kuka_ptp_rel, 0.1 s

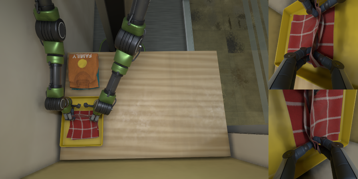R joints -6 28 42 1 -80 -5, 647 -150 30, 49 12 -86, 85 15 50, 0, tips 0 -5 142, 12 8 145, -12 7 144. L joints -17 31 34 25 -69 3, 632 -23 31, 52 -35 -78, -85 -15 -50, 0, tips 0 6 143, 12 -6 145, -12 -6 145. Torso joints 758. Base. Camera 658 226 1093, -22 -2 -97, -16 99 1

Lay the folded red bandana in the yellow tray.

R: PTP_REL {A1 0.01, A2 0.03, A3 0.09, A4 0.00, A5 -0.40, A6 -0.01}
R: GRIP(11.8)
R: SET_thumb({thumb_x 0.0, thumb_y -4.3, thumb_z 1.2})
R: SET_index({index_x 0.0, index_y 3.3, index_z 0.7})
R: SET_middle({middle_x 0.0, middle_y 3.4, middle_z 0.6})
L: PTP_REL {A1 -0.06, A2 -0.32, A3 0.69, A4 -0.05, A5 -0.31, A6 0.22}
L: GRIP(11.9)
L: SET_thumb({thumb_x 0.0, thumb_y 3.3, thumb_z 0.7})
L: SET_index({index_x 0.0, index_y -2.9, index_z 0.7})
L: SET_middle({middle_x 0.0, middle_y -2.9, middle_z 0.7})
